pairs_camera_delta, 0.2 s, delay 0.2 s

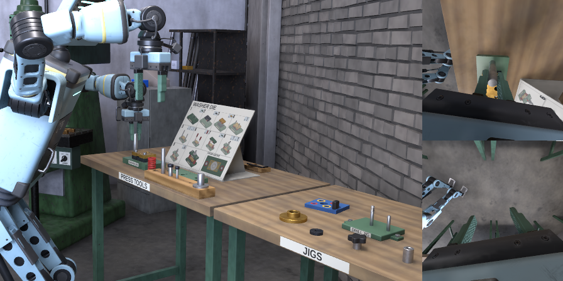R -167 -120 1555, -2 99 16, 78 12 -62, 74. L -327 -13 2455, -3 99 17, 89 -5 45, 19. Base. Camera 514, 2 -99 -17

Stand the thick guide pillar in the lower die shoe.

R: position x=+0 y=+0 z=+0 | L: position x=+0 y=+2 z=+0 grip=-19 | base forward=+0 left=+0 turn_left=+0.0
